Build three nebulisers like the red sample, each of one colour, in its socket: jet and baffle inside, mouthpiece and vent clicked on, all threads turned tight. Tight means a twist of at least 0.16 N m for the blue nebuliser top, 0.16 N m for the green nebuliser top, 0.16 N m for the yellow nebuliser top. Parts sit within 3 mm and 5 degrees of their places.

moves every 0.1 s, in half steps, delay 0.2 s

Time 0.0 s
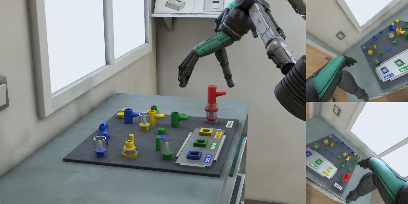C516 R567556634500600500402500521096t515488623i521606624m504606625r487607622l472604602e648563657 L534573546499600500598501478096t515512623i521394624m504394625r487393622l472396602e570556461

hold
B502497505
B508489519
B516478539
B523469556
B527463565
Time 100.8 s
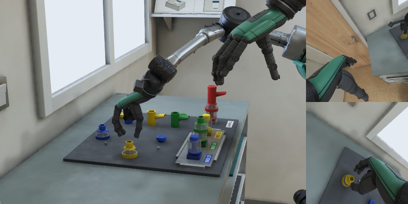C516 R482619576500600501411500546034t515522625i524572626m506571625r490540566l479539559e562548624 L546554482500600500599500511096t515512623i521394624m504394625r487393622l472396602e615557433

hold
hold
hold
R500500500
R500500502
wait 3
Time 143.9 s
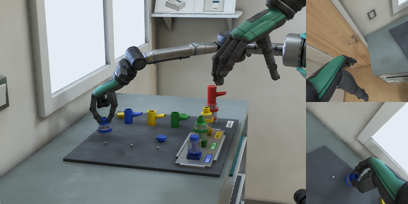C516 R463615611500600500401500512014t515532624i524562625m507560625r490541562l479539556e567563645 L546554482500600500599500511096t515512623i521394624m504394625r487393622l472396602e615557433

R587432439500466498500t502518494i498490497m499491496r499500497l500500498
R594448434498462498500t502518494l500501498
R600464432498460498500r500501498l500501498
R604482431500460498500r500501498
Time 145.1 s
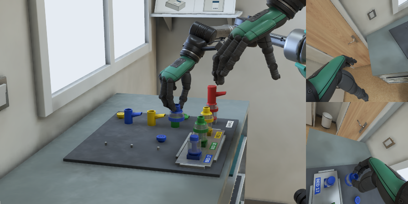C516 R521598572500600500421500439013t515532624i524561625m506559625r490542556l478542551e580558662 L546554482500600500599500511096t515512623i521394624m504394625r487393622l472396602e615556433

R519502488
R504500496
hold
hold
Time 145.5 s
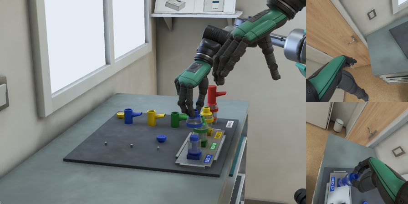C516 R528599567500600500427500432013t515532624i524561625m506559625r490542556l478542551e580558662 L546554482500600500599500511096t515512623i521394624m504394625r487393622l472396602e615556433

R502516502494500499500
R502532504492500501500
R501542506492500501500
R500534502
R500528500
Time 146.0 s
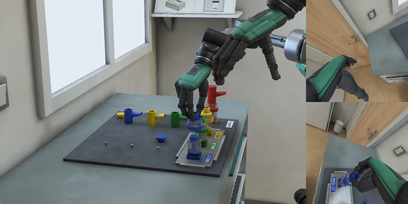C516 R529603567500600497427498432013t515532624i524561625m506559625r490542556l478542551e581561664 L546554482500600500599500511096t515512623i521394624m504394625r487393622l472396602e615556433

R500522500
R500520500
R500518500
R500512500
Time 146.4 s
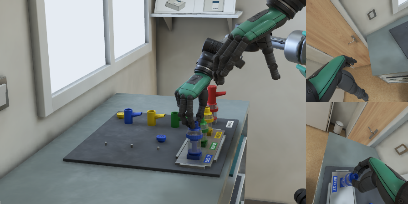C516 R528610567500600495427497432013t515532624i524561625m506559625r490542556l478542551e581563664 L546554482500600500599500511096t515512623i521394624m504394625r487393622l472396602e615556433

hold
hold
R502502500500526500500
R502502500500556500500
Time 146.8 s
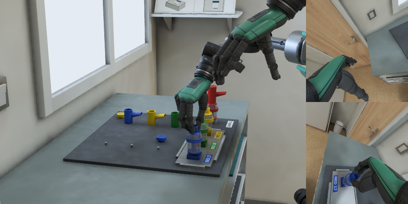C516 R528611567500600495427496432013t515532624i524561625m506559625r490542556l478542551e581564664 L546554482500600500599500511096t515512623i521394624m504394625r487393622l472396602e615556433

R504502500500586500500
R504502498500604500500e452482445
R502502498502614500500
R502502498502618500500
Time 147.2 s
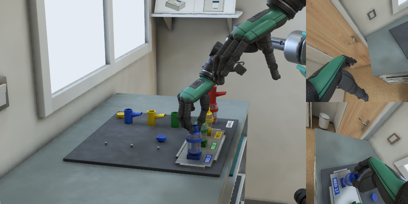C516 R529611568498600496406497467013t514532624i524561625m506559625r490542556l478542551e576562659 L546554482500600500599500511096t515512623i521394624m504394625r487393622l472396602e615556433

R502502496502618500500e437484393
R504502496500618500500e450458384
R504502496502616500500e466430384
R504500496502616498500e482418383 Le502500500
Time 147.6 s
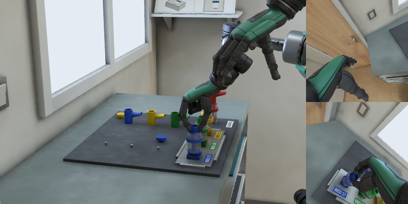C516 R529611567496600498415498552013t514532624i524561625m506560625r490542556l478542551e565557639 L546554482500600500599500511096t515512623i521394624m504394625r487393622l472396602e615557433

R502500496502616498500e496422385
R500500498500618500500e501446398
R500500498500616500500e503468414
R500500498500616500500
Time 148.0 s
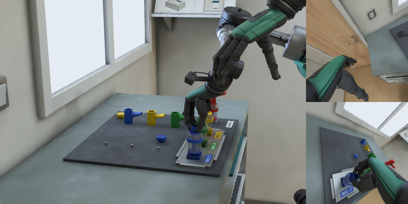C516 R529611567497600502478497598013t514533624i524561625m506560625r490542556l478542551e563543618 L546554482500600500599500511096t515512623i521394624m504394625r487393622l472396602e615557433

R500500498500616498500e491524457
R498502500498616498500
R498500500498614500500
R498502500500614500500t505518494i497489497m500492497r500501500
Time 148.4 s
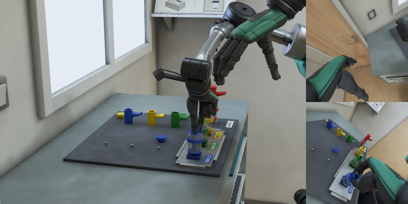C516 R529611567499600504546496588013t514533624i524561625m506560625r490542556l478542551e562546608 L546554482500600500599500511096t515512623i521394624m504394625r487393622l472396602e615556433

R498502500500614500500
R498502502500616500500e497510546
R498502504498616500500
R498502504498612500500t503514496i499491497m500494498
